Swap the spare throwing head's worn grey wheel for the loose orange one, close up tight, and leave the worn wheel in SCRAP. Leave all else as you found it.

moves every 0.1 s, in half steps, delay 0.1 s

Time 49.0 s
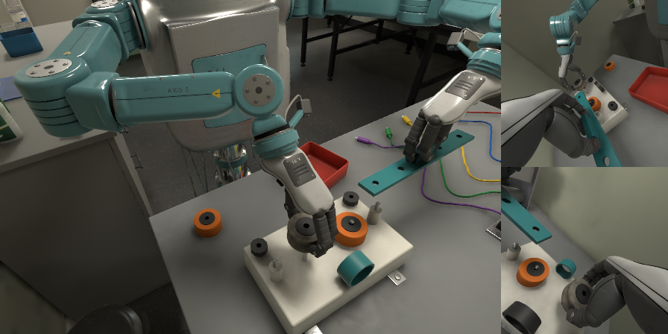C541 R512593320500600500550500414053t516514625i521582626m504581626e426545345 L568582347500600500585500552029t516480624i521423626m504449624e591542427

R481494601502462501500e460494498
R498500607503466500500e484500500
R518502608501472498500e513500500
R533504605500476500500 Lt501488498i500511498
R541504601502480501500 Lt501486497i500513498
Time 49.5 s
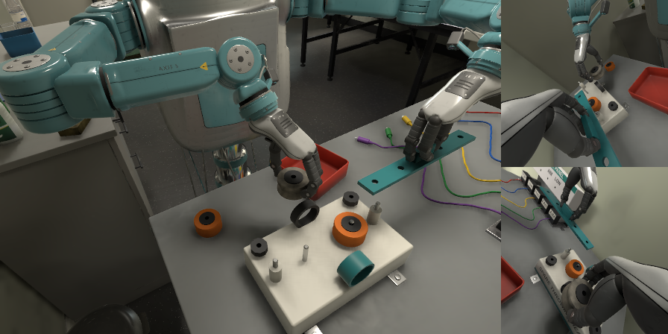C541 R512592350500600500575500434053t516514625i521582626m504581626e423543345 L568582347500600500585500552029t515480625i521423626m504449624e591542427

R545502599502482501500 Lm500501499
R545502599500484500500
R546506598501484498500 Lt502486497
R543518590503484500500e567508519
R537534577500484500500t499520496e559514520
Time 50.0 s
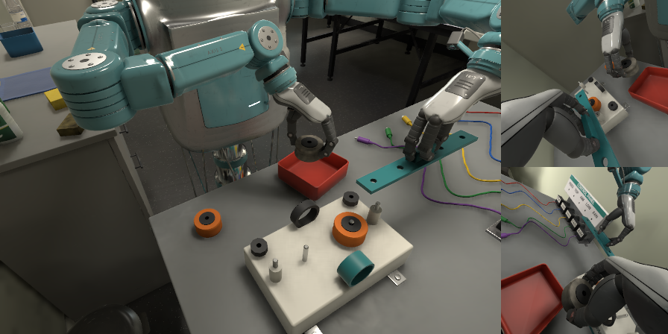C541 R523594374500600501584500445053t516514625i521582626m504581626e438544347 L568582347500600500585500552028t515479624i522423626m504450624e591542427

R527556558500490500500e549530519
R516572537
R509562515
R502544504
R497522500
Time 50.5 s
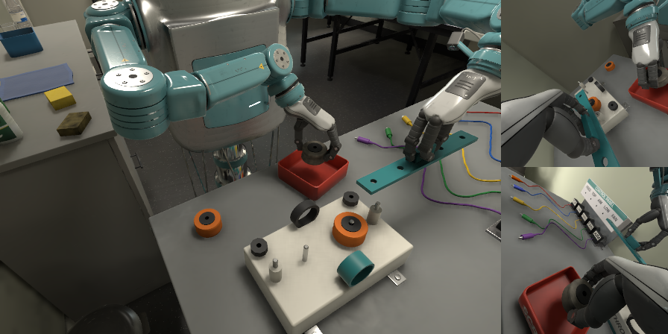C541 R528609385500600501587501450053t514514624i521582626m504581626e449552352 L568582347500600500585500552028t515479624i522423626m504450624e591542427

Rt502520497i500487498m501492498
R500500500
hold
hold
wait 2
R498512499
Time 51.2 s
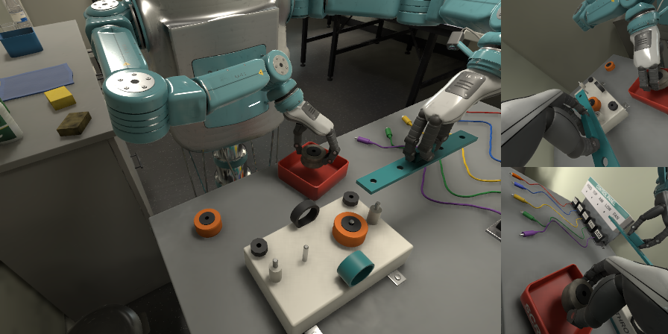C541 R528610385500600501587500450053t515514624i521581625m504581625e448554352 L568582347500600500585500552028t515479624i522423626m504450624e591542427

R496526499498500499500
R496542499
R497548500 L500500500
R500540500e501516506 Lt503486497i499514497m500499500
R500526500
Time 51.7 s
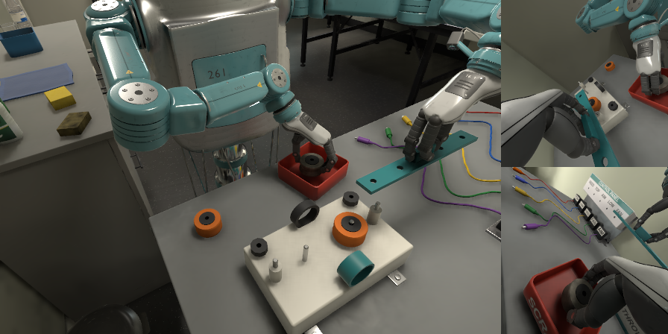C541 R527618385500600500587500450053t515514624i521581625m504581625e448560353 L568582347500600500585500552028t515479624i522423626m504450624e591542427

R500516500
R500514500 Lt502491499i499509499
R500508500
hold
Lm500501500
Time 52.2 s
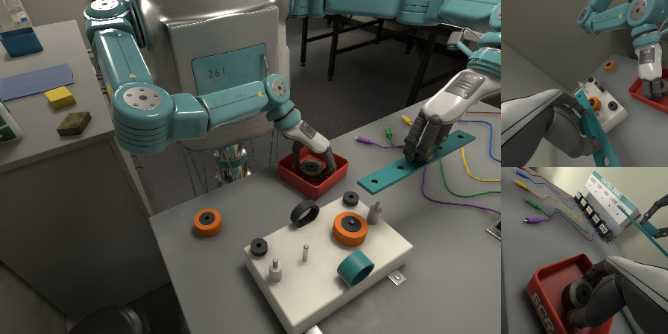C541 R528623385501600500587499450053t515514624i521581625m504581625e448561353 L568582347500600500585500552029t516480625i521423626m504449624e591542427

Rt503521497
Rt502516498i499491499m500494499
Rt501505500i500497500m500498500
R500504500t500499500i500501500m500501500
Rt500499500i500501500m500501500
R500500500t500498500i500502500m500502500
R500488500t500498500i500502500m500503500
R498468499t500494500i500506500m500506500
